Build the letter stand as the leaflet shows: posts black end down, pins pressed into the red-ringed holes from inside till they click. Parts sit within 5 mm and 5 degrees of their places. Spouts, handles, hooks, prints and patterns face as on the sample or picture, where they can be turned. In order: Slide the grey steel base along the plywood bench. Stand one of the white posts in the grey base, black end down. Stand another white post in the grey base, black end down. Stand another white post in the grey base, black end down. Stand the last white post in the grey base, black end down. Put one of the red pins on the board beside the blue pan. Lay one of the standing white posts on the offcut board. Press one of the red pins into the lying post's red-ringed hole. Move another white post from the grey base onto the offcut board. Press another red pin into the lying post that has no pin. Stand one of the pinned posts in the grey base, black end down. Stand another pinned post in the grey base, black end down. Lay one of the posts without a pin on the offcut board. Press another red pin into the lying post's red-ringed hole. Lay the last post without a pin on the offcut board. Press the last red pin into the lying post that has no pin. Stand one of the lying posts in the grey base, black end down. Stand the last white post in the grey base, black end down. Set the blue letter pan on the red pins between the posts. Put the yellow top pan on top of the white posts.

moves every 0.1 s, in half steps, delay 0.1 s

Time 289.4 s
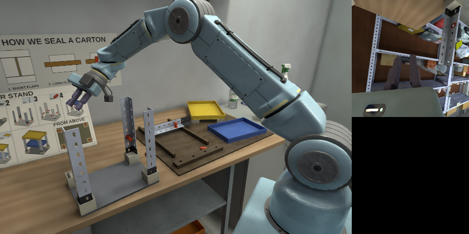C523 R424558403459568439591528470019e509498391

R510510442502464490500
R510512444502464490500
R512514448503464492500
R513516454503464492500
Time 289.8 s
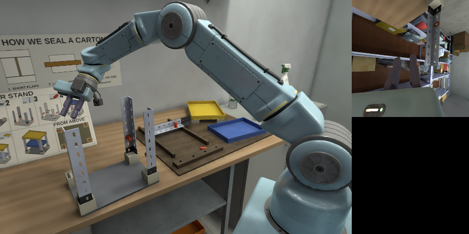C523 R426560392479571433597522493019e506501388

R514518456504462489500
R512520460506464489500
R513522462509464491500
R511524468509464493500
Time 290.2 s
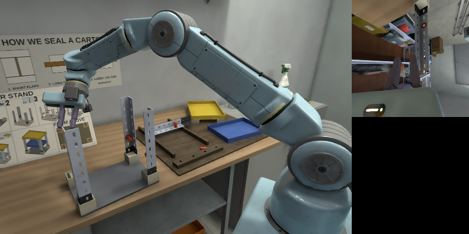C523 R429564383503575434597514521019e500505385

R510528470509464493500
R506530473511464492500
R506530475513466492500
R506528475509470491500
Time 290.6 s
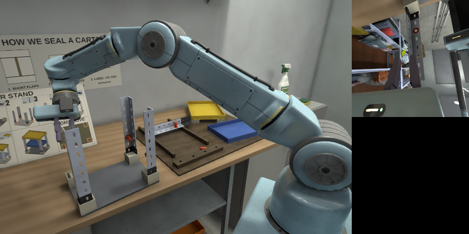C523 R431571376527580446587505550019e493512378

R510526474501476490500
R512522474492484487500
R514516474488492488500
R513510480488496490500
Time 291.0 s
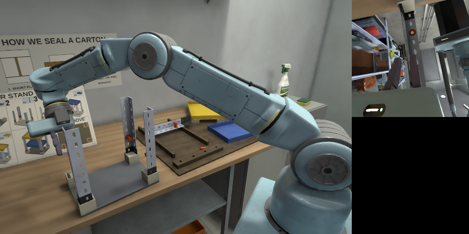C523 R434576371540576448580500561019e489516376

R510504488491500493500
hold
R502500498498500498500
hold
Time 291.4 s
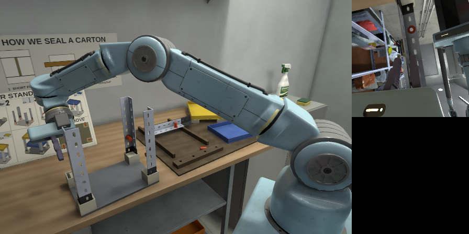C523 R435577369543571444579500561019e489518377

hold
R502502498
R503506493
R502508490
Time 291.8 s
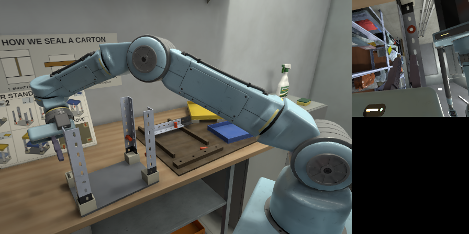C523 R436577368543571444579500561019e489518377

R502510490
R501508492
R499504494
R499502496
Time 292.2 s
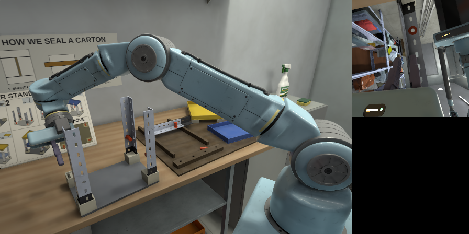C523 R436579366543571444579500561019e488517376

hold
hold
hold
R500500500500500500480
hold
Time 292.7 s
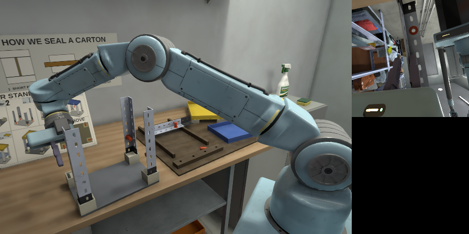C523 R436579366543571444579500561019e488517375

hold
hold
hold
hold
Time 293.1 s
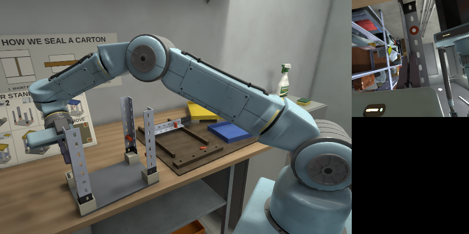C523 R436579366543571444579500561002e488517375

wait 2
R500498500
R500494500
R500490500
R500488500
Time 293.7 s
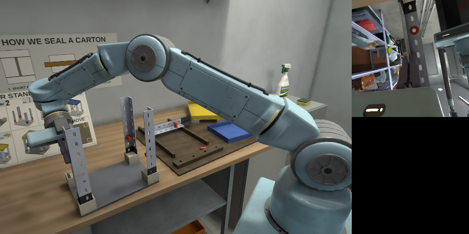C523 R436578366543571444579500561002e489517375

R498490500
hold
R500496500
hold
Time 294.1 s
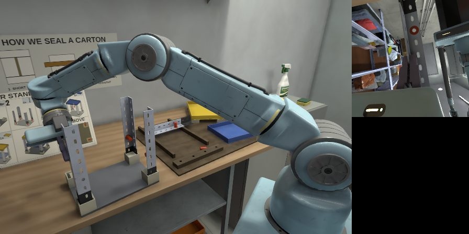C523 R436577366543571444579500561002e489517375

hold
hold
R507500505497498505500
R509498509495496507500
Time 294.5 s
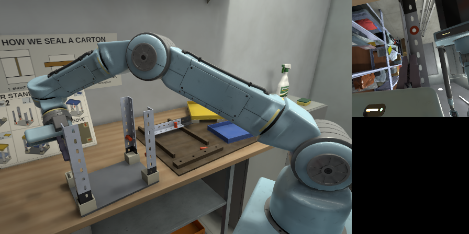C523 R436577366543571444579500561002e489517375

R498498500502504498500
R484498490510508486500
R491498493507504493500
R507498505497496507500
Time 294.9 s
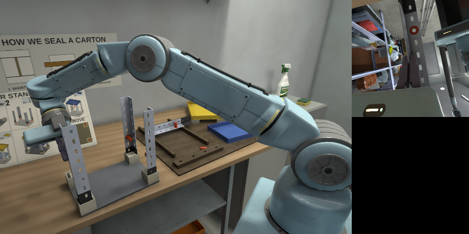C523 R435577365544571445580497560002e488517375

R518494513490492514500
R516496512492490511500e516482516
R503496504500498502500
R489498496507504493500
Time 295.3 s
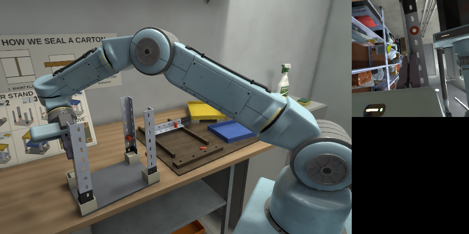C523 R437576367542571443578505562002e491514377

R480498489510508488500
R482500490510508488500
R496498499502502500500
R509496507496498511500
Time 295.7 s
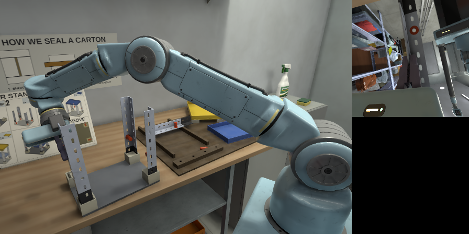C523 R435576365545570445580495560002e488518376

R516494512490494516500
R514494512492492513500
R500498502498498502500
R489498494507504493500
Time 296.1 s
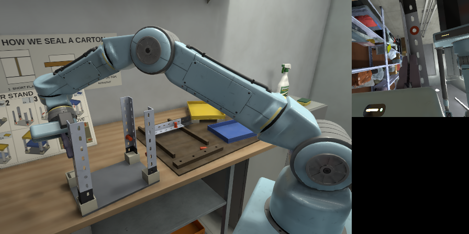C523 R438575367541571442578506562002e491514377

R482500488510508486500
R482498490508510489500
R496498499502502500500
R509496507495496509500
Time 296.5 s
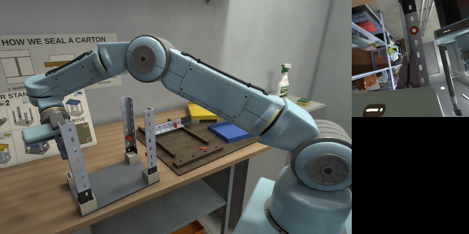C523 R435575365545570445580496560002e488518375

R516494512490492514500
R516496512492492511500
R502498502498498502500
R489498494507504493500
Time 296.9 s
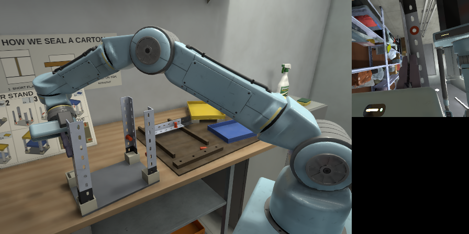C523 R438575367541571442578506562002e491514377

R482500488510508486500
R484500490508510489500
R498498498502502500500
R509496507495496509500
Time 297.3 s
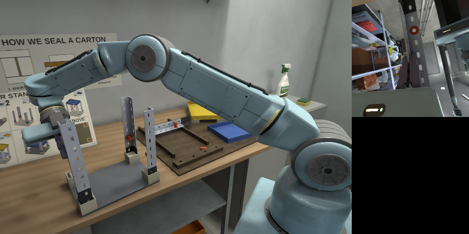C523 R435575365544571445580496560002e488517375

R516494512490492514500
R516496512492492511500
R503496504498498502500
R489496494505504493500
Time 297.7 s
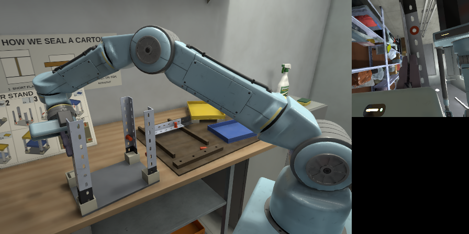C523 R437574367541571443578505562002e491513377

R482500488510508486500
R484500488510508488500
R496498499502502500500
R509496509493496509500
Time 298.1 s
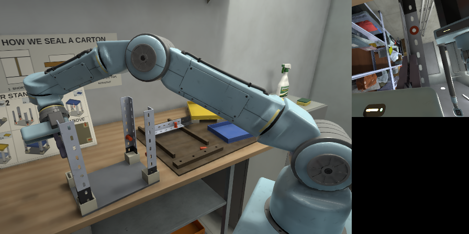C523 R435574365544571445580496560002e488517375

R518494513490492514500
R516496512492492513500
R502496502499498504500
R489498494507506493500
